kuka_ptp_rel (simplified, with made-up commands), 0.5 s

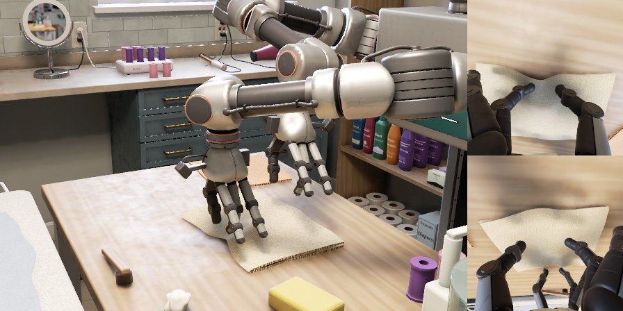R joints 107 16 -107 121 90 -70 10, 485 3 85, 12 4 -99, -6 100 4, 64, tips 0 -42 145, 23 102 129, 0 40 147, -23 102 129. L joints 94 9 -106 58 -80 81 -39, 637 31 41, 0 3 -100, 6 -100 -3, 33, tips 0 26 145, 23 -100 132, 0 -24 147, -23 -101 131. Torso joints 654. Base. Camera 1076 928 506, -43 -84 -32, -89 45 1

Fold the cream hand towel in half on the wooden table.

R: PTP_REL {A1 0.02, A2 -0.01, A3 0.01, A4 0.04, A5 -0.01, A6 -0.01, A7 0.05}
R: GRIP(64.3)
L: PTP_REL {A1 0.15, A2 0.69, A3 0.01, A4 1.00, A5 -0.12, A6 -0.06, A7 0.30}
L: GRIP(39.9)
L: SET_ring({ring_x 0.0, ring_y -1.2, ring_z -1.1})
